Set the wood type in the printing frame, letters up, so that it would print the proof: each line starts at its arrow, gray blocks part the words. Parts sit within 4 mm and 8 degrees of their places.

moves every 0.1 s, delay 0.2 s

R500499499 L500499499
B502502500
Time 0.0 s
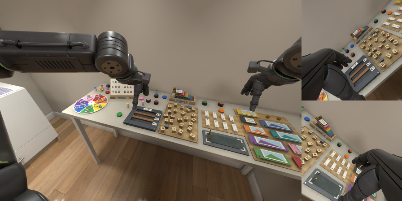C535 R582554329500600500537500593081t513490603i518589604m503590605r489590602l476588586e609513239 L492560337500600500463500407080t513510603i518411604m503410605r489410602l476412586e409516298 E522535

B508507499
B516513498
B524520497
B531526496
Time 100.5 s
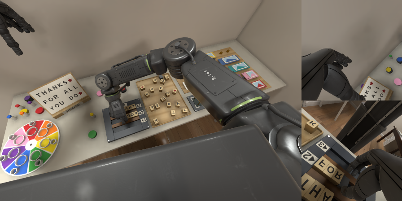C561 R468634302500600500532500405029t512519604i520560606m505561605r492535547l482535543e525563320 L415549324500600500522500402080t513510603i518411604m503410605r489410602l476412586e380516237 E487561

R539484513500505500500r500500503l501500502e531466511 Le500500501
R552491517499506500500r500500502l501500501e545476512
R561497520499507500500l501500501e556486510
R566499521499508500500r500500502l500500502e562489506
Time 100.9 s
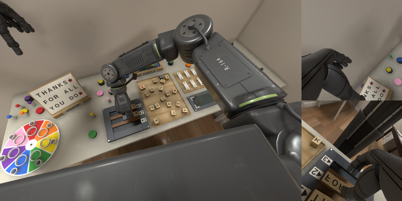C561 R478627305500600501528501404032t512517604i520562606m505561605r492534552l482533547e532550323 L415549324500600500522500402080t513510603i518411604m503410605r489410602l476412586e380515237 E487561

R569501522500508500500e562493502
R569503522500508499500r500500502e563495497
R566507521500507499500l500500501e555498494
R562513519500507499500e547502492
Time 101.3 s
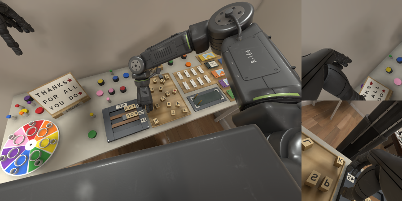C561 R501626313499600500519500402032t512517604i520562606m505561605r492534554l482533549e553545326 L415549324500600500522500402080t513510603i518411604m503410605r489410602l476412586e380516237 E487561

R551517516500506500500
R539518513500505500500
R524516508
R513512503
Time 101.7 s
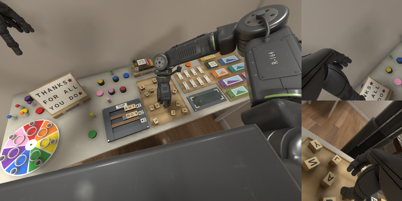C561 R521631320499600500510500401032t512517604i520562606m505561605r492534555l482533550e572545323 L415549324500600500522500402080t513510603i518411604m503410605r489410602l476412586e380516237 E487561

R505507501
hold
hold
hold
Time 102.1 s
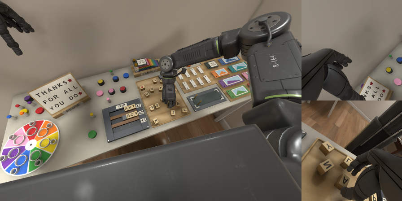C561 R526635322500600500509500400032t512517604i520562606m505561605r492534555l482533550e576548322 L415549324500600500522500402080t513510603i518411604m503410605r489410602l476412586e380516237 E487561

hold
hold
hold
R500500499
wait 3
R500500498
R500502497
R501505497500501500500
R501506498
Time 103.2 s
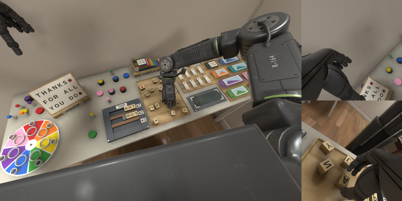C561 R526635322500600500509500400032t512517604i520562606m505561605r492534555l482533550e576548322 L415549324500600500522500402080t513510603i518411604m503410605r489410602l476412586e380516237 E487561

R501506499
R501506499
R501506499
R501505499
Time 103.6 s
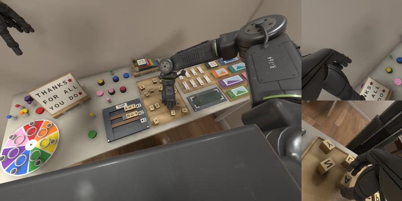C561 R526638321500600500508500400032t512517604i520562606m505561605r492534555l482533550e575550322 L415549324500600500522500402080t513510603i518411604m503410605r489410602l476412586e380516237 E487561

hold
hold
hold
R500500499t501503501i500495500m500496500
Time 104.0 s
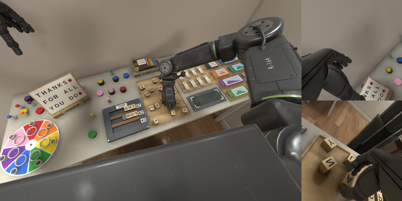C561 R526639321500600500508500400032t512517604i520562606m505561605r492534555l482533550e575551322 L415549324500600500522500402080t513510603i518411604m503410605r489410602l476412586e380516237 E487561

Rt501504501i500494500m500495500
Ri500494500m500495500
R501499499t500505500i500496500m500496500
R501493499t500505499i500497499m500498499e498494501
R501486499t501510497i499495498m500497498r500500498l500500498
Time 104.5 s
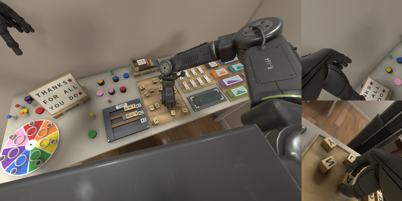C561 R526640321500600500508500400024t513520605i520557606m505557605r492534555l482533550e575551322 L415549324500600500522500402080t513510603i518411604m503410605r489410602l476412586e380516237 E487561

R500476499t501513496i499494498m500495498l501500498
R498469498r500500498
R493468496500499500500i499493498m500494498r500500498l501501498
R484472494500498500500r500500498l500500498e491484502
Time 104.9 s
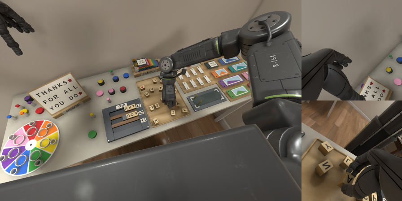C561 R526634321500600500508500400022t513522604i520556605m505557605r492534553l482533548e576548322 L415549324500600500522500402080t513510603i518411604m503410605r489410602l476412586e380516237 E487561

R471482490500496500500r500500498
R459491486500495500500r500500498l500500498
R448497482500494500500e452505511
R441499480500493500500r500500498l500501498e445505509
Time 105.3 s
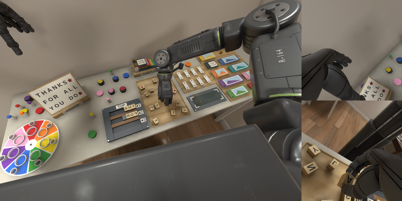C561 R519625319500600500511500401022t513522604i520556605m506556605r492534551l482533546e574542323 L415549324500600500522500402080t513510603i518411604m503410605r489410602l476412586e380516237 E487561

R438500477500492500500e438506506
R437500477500492500500r500500498l500501498e438510502
R437500477500493501500e438511497 Le500499501
R437502477500493501500e439514493
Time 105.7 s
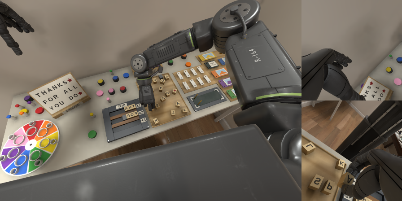C561 R498625312501600500520500402022t513522604i520556605m506556605r492534549l482534544e555543326 L415549324500600500522500402080t513510603i518411604m503410605r489410602l476412586e380516237 E487561

R440507478500493501500r499501499l500501499e440519488 Le501503501
R444510480500493501500e448529485
R454514484500494501500e459534484
R466515487500496501500e469529485
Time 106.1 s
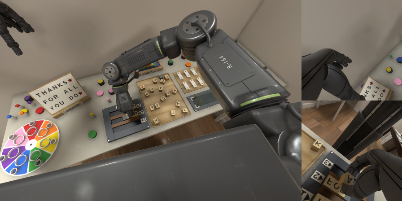C561 R475626304501600500529499404022t513522604i520556605m506556605r492535548l482535543e533548324 L415549324500600500522500402080t513510603i518411604m503410605r489410602l476412586e380516237 E487561

R480514492i500494499r500501499e477518488
R490511496501499501500e487510492
R497506498
hold
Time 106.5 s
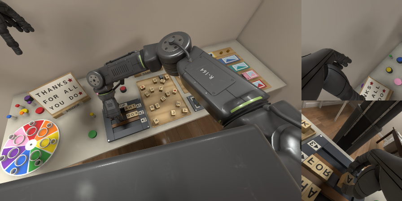C561 R463631300501600499534499406022t513522604i520556605m506556605r491535547l482535542e520558318 L415549324500600500522500402080t513510603i518411604m503410605r489410602l476412586e381516237 E487561

hold
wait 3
R502500500
hold
hold
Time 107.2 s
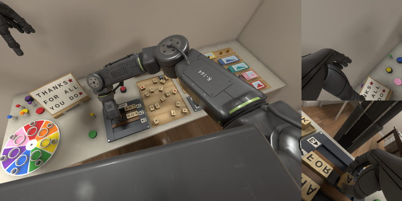C561 R463633300500600500534500406022t513522604i520556605m506556605r491536547l482535542e519560318 L415549324500600500522500402080t513510603i518411604m503410605r489410602l476412586e380516237 E487561

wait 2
R501501498500501500500
R501503498500502500500
R502505499e503509500
R503506500
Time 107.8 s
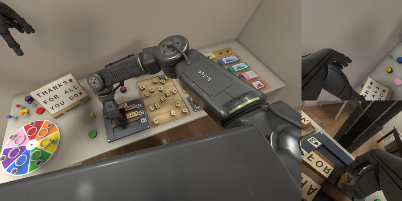C561 R463633300500600500533500406022t513522604i520556605m506556605r491536547l482535542e519560318 L415549324500600500522500402080t513510603i518411604m503410605r489410602l476412586e380516237 E487561

R503506500t502512497i499493498
R503505500
R502505499
R502505499
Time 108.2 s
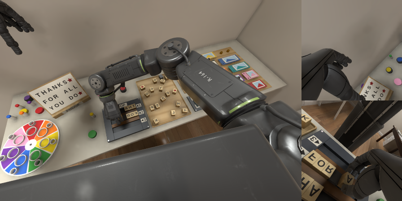C561 R463635300500600500532500405021t513522604i520556605m506556605r491536547l482535542e520561318 L415548324500600500522500402080t513510603i518411604m503410605r489410602l476412586e380515237 E487561

R502505499
R502506500
R502505500
hold
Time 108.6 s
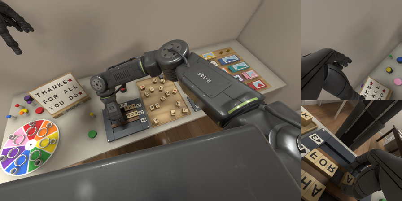C561 R464637300500600500532500405021t513522604i520556605m506556605r491536547l482535542e520563317 L415548324500600500522500402080t513510603i518411604m503410605r489410602l476412586e380515237 E487561

R502501499
hold
hold
hold
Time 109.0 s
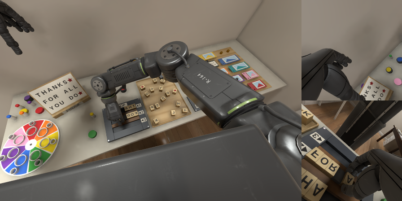C561 R464638300500600500532500405021t513522604i520556605m506556605r491536547l482535542e520564317 L415548324500600500522500402080t513510603i518411604m503410605r489410602l476412586e380515237 E487561

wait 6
R502500500t503511498i499494499m499495499
R502501500t501505499i500497499m500498499
Rt500499500i500501500m501500500
R501500499m500501500
R501494499t500498500i500502500m500502500
R501487499t500498500i500502500m500503500
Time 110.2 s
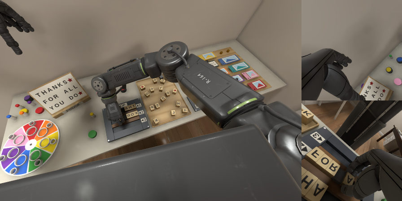C561 R464638300500600500532500405023t512521604i520556605m506557605r491536547l482535542e520564317 L415548324500600500522500402080t513510603i518411604m503410605r489410602l476412586e381515237 E487561

R503479500t500497500i500503500m500503500
R505473500500501500500i500504500r500500501l500500501e506481506
R513473501500502500500m500502500r500499503l500499503
R523476502500503500500r500498507l501498505e524476512
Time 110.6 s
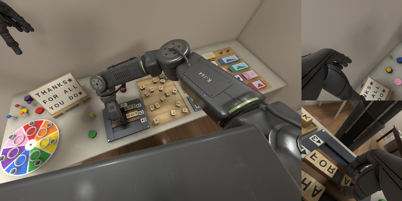C561 R464635300500600500532500405028t512518604i520559605m506559605r491536547l482535542e521562318 L415548324500600500522500402080t513510603i518411604m503410605r489410602l476412586e380515237 E487561

R538485504500504500500l500499503e533472514
R550492506499505500500r500500503l500499504e542473514
R559497507499507500500r500500502l500499503e552478513
R563499508499507500500r500500502
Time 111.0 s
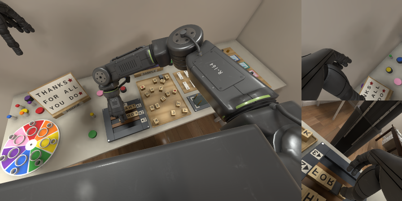C561 R471627301500600501529501404032t512517604i520562605m506561605r492534552l482534546e529553322 L415549324500600500522500402080t513510603i518411604m503410605r489410602l476412586e380515237 E487561

R565499508500508500500
R566500508500507499500e564490500
R566501508500508499500e562491495 Le500499501
R566503508499507499500e561494491
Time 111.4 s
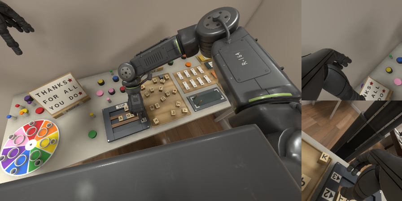C561 R492626304499600500521501402032t512517604i520562605m506561605r492534555l482533549e549547326 L415549324500600500522500402080t513510603i518411604m503410605r489410602l476412586e380515237 E487561

R563507507499507499500
R559514506500506499500l500500501
R549517506500506499500
R538519505
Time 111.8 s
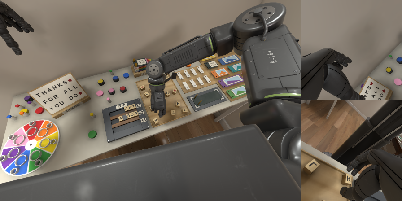C561 R515627307500600500512500401032t512517604i520562605m506561605r492534555l482533549e572544323 L415549324500600500522500402080t513510603i518411604m503410605r489410602l476412586e380516237 E487561

R523517502500503500500
R512513501
hold
hold
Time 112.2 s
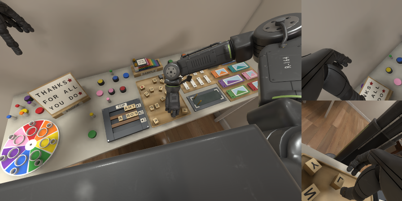C561 R530633309500600500506500400032t512517604i520562605m506561605r492534555l482533550e584547319 L415549324500600500522500402080t513510603i518411604m503410605r489410602l476412586e380516237 E487561

R501500499
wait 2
R500501498
R500503497
R500504496
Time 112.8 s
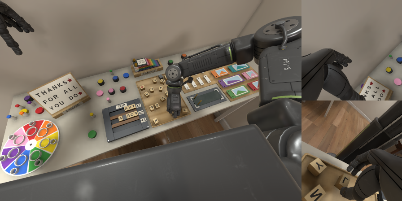C561 R531635309500600500505500400032t512517604i520562605m506561605r492534555l482533550e585548318 L415549324500600500522500402080t513510603i518411604m503410605r489410602l476412586e380515237 E487561

R500505497
R501506498
R501506499
R501506499
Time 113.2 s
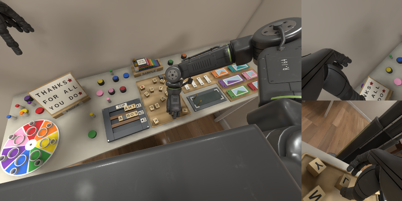C561 R531636308500600500505500400032t512517604i520562605m506561605r492534555l482533550e584549319 L415549324500600500522500402080t513510603i518411604m503410605r489410602l476412586e380515237 E487561

R500506499
hold
hold
hold
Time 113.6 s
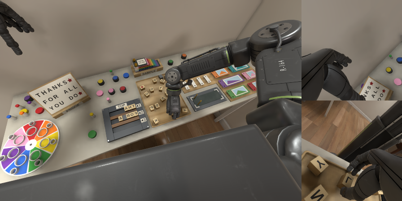C561 R531639308500600500505500400032t512517604i520562605m506561605r492534555l482533550e584551319 L415549324500600500522500402080t513510603i518411604m503410605r489410602l476412586e380515237 E487561

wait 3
R500499499
hold
hold
R500500499
hold
hold
Rt500504500i500495500m499496500
R501501499t500505500
Ri500495500m500496500
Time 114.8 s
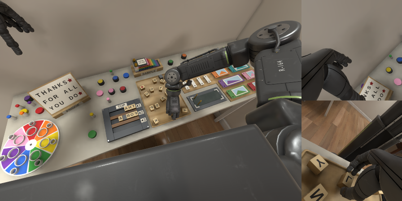C561 R530639308500600500505500400032t512517604i520562605m506561605r492534555l482533550e584551319 L415549324500600500522500402080t513510603i518411604m503410605r489410602l476412586e380515237 E487561

R500499499t500504500i500496500m500496500
R500493499t501502500i499498500m500499500
R500485499t501506498i499497499m500498499r500500499l501500499
R500475499t501511497i499495498m500496498r500500497l501500498
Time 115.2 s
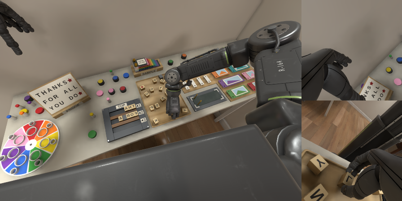C561 R530639308500600500505500400024t512520605i521557606m505557605r492534555l482533550e584551319 L415549324500600500522500402080t513510603i518411604m503410605r489410602l476412586e380515237 E487561

R499468499t501512497e505481498 Le500500502
R492468498500499500500i499493499m500495499l501500498
R482472497500498500500i499494499r500500498l501500498
R466482495500496499500r500500498
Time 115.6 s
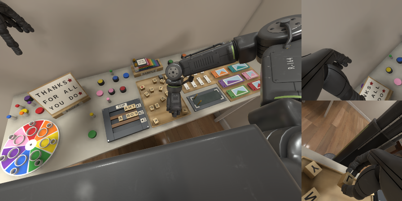C561 R530630308500600500505500400022t512522604i520556605m505557605r492534553l482533548e586547318 L415549324500600500522500402080t513510603i518411604m503410605r489410602l476412586e380516237 E487561

R453491493500494499500r500500498l500500498e456499517
R440497491500493500500e439503519
R432499489500492501500r500500498l500500498e431508516
R428499489500492501500e429511511
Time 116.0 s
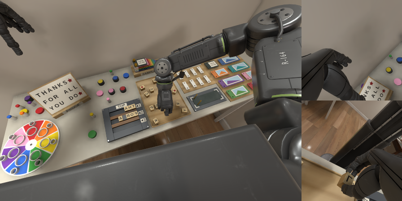C561 R517625307501600500511500401022t512522604i520556606m506557605r492534551l483533546e577544322 L415549324500600500522500402080t513510603i518411604m503410605r489410602l476412586e380516237 E487561

R427500488500492501500e426513505
R427501488500492501500r500501498l500501499e425512498
R427502488500492501500e426514491 Le500503501
R430506489500492501500
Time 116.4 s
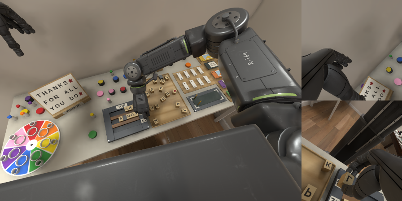C561 R491625303501600500521500402022t512522604i520556606m506556605r492533549l482533545e552547326 L415549324500600500522500402080t513510603i518411604m503410605r489410602l476412586e380516237 E487561

R435510490500492501500e436528479
R447515491500494501500r500501499l500501499e446526477
R461516494501496501500e457518479
R477514496e472510485
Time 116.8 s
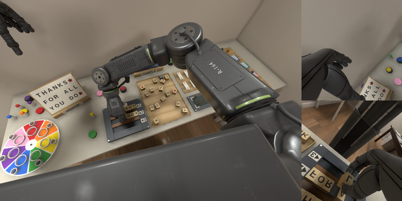C561 R467627299501600499531499405022t512522604i520556606m506556605r492534548l482534544e526554321 L415549324500600500522500402080t513510603i518411604m503410605r489410602l476412586e380516237 E487561

R489511498501498502500e484506491
R497506499
R500503500
hold
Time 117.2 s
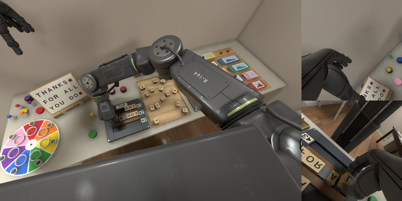C561 R458632298500600500534499406022t512522604i520556606m506556605r492535547l482535543e515559315 L415549324500600500522500402080t513510603i518411604m503410605r489410602l476412586e380516237 E487561

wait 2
R501500499
R502502499500501500500
R502504499
R503506499
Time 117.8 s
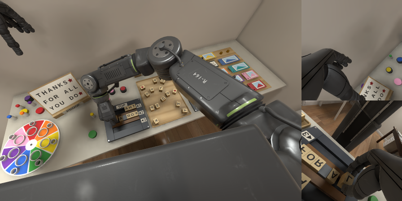C561 R458633298500600500534500406022t512522604i520556606m506556605r492535547l482535543e514559315 L415549324500600500522500402080t513510603i518411604m503410605r489410602l476412586e380516237 E487561

R503506500
R503506500
R503506500
R502505500t500510498m499495498r499501500
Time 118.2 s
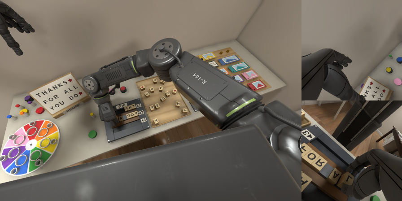C561 R458635298500600500533500406022t512522604i520556606m506556605r492535547l482535543e514560315 L415549324500600500522500402080t513510603i518411604m503410605r489410602l476412586e380516237 E487561

R502505500
R502505499e501509499
R502506500
R502505500
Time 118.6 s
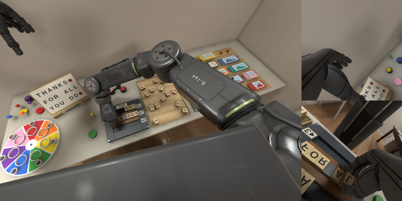C561 R458637298500600500534500406022t512522604i520556605m505556605r491536547l482535543e514562315 L415549324500600500522500402080t513510603i518411604m503410605r489410602l476412586e380516237 E487561

R502502500
hold
hold
hold
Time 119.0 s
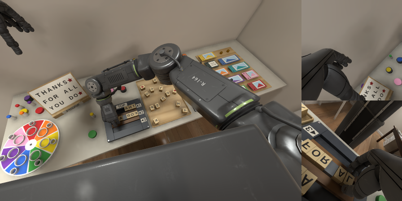C561 R459638298500600500533500406022t512522604i520556605m505556605r491536547l482535543e515564314 L415549324500600500522500402080t513510603i518411604m503410605r489410602l476412586e380516237 E487561

Ri500495498
R501500499t500505499i500497499m500498499
Rt500499500i500501500m500501500
hold
Rt500498500i500502500m500502500
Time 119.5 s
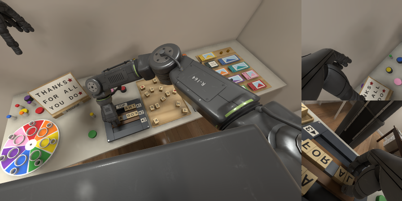C561 R459638298500600500533500406022t512522604i520556605m505557605r491536547l482535543e515564315 L415549324500600500522500402080t513510603i518411604m503410605r489410602l476412586e380516237 E487561

R501494499t500498500i500502500m500502500
R502487499t500497500i500504500m500503500
R503478500r500500501l500500501e503484505
R505472503500501500500t501498500m500502500e506478507
R511472508500503500500r500498505l500498504e513479510
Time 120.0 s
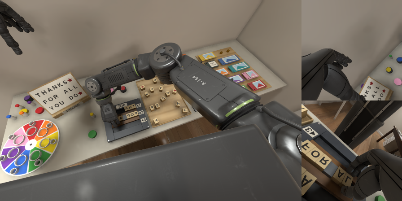C561 R459637298500600500534500406028t512519604i520559605m505559605r491536547l482535543e515563315 L415549324500600500522500402080t513510603i518411604m503410605r489410602l476412586e380516237 E487561

R520476515500505500500r500499503l500499503e522482513
R533484526500509500500r501497504l501498503e535487517
R543492535500512500500r500498503l501499502e544485517
R551497541500514500500r500499503l501499502e551489516
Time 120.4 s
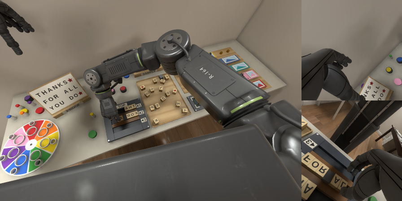C561 R462628301500600500531500405032t512517604i520562605m505561605r491534551l481533546e520556319 L415549324500600500522500402080t513510603i518411604m503410605r489410602l476412586e380516237 E487561

R554499545500515500500e551493513
R556500546500516499500l500500501e551492509
R556500546500516499500r500501501l500500501e545489506
R556500546500516499500e543491502
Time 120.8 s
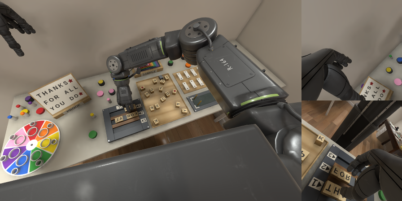C561 R479627315499600500515500401032t512517604i520562605m505561605r492533554l482532548e538552325 L415550324500600500522500402080t513510603i518411604m503410605r489410602l476412586e380516237 E487561

R556502546500516500500r500501501e541499500
R554507544500515500500e536505498
R551513541500514500500e526509498
R542518533500511499500e517514497
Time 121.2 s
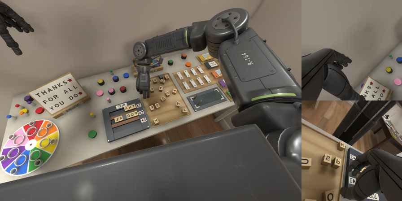C561 R498626332500600500494500400032t512517604i520562605m505561605r492534555l482532549e555548326 L415549324500600500522500402080t513510603i518411604m503410605r489410602l476412586e380516237 E487561

R532519525501508499500e509515498
R519516515501505499500
R510512507
R503507502
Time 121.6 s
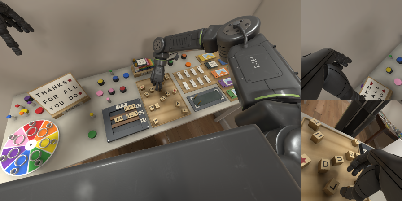C561 R514632345500600499479499402032t512517604i520562605m505561605r492534555l482532549e563552325 L415549324500600500522500402080t513510603i518411604m503410605r489410602l476412586e380516237 E487561

R501503500
hold
hold
hold
